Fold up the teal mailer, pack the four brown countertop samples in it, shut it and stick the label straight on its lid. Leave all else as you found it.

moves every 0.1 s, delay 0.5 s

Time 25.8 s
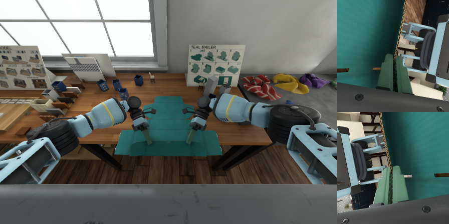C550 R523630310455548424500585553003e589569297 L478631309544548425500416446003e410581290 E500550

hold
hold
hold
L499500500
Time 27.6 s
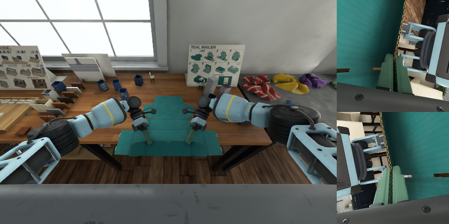C550 R523630310455548424500585553003e589569297 L478631309544548424500416446003e411581290 E500550

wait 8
R501503498500499499500
R502502497502499499500 L499499499502500500500
R502500496508499499500 L499497498507500501500
R502498494514500499500 L500495496514500501500
R502495491521499498500 L499493494521500500500
R502494489527499498500e535470490 L499492492527500500500
R502494488530499499500e535468487 L499492490531500501500
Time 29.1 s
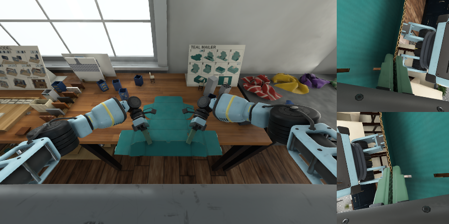C550 R523630310455548425500584554003e589568297 L478631308544549425500416446003e410581290 E500550

R503495487531499499500e531471485 L499492489532500501500
R503496486532499499500e527473485 L499494488532500501500
R503498487531500499500e518471489 L499496489531500501500
R502499487527500499500 L498497490527500501500
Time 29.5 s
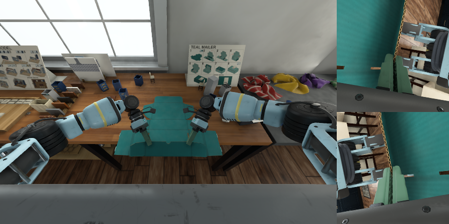C550 R523628307456566440500568574003e602559293 L478629306544566439500432426003e397577286 E500550

R502499489522499499500 L498497491523500500500
R502501492515499499500 L499499494515500500500
L499499498507500501500
R502502499
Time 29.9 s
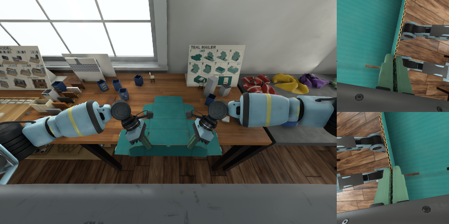C550 R523626302456587477500526597003e614546288 L478626301544587477500474403003e384571278 E500550

hold
L498500501500499500512
Le499496501
L500500501500500500519
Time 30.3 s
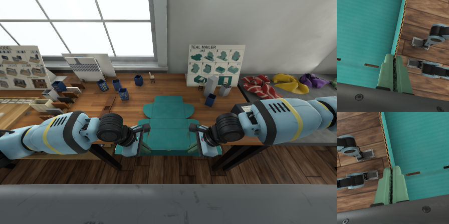C550 R523624298456590503500497600003e617543286 L479625297544590502500503400003e380571275 E500550

L495502500
L487505499
L473504499
L458502498
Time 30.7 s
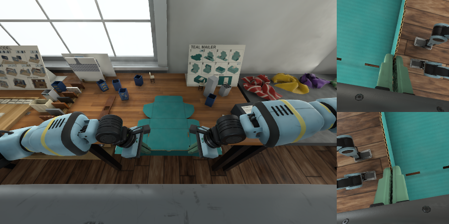C550 R523624298456590503500497600003e616543286 L478625297544590503501503400015e379570274 E500550

L449501497
L449501497
L460501488
L480501473
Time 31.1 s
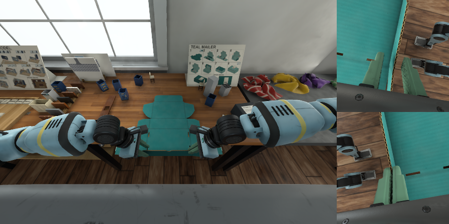C550 R523625298456590503500497600003e616543285 L474626297544590503500503400030e375569270 E500550

L502502472
L521503482500500501514
L525502499e512510522
L520501515500500500514e513507524
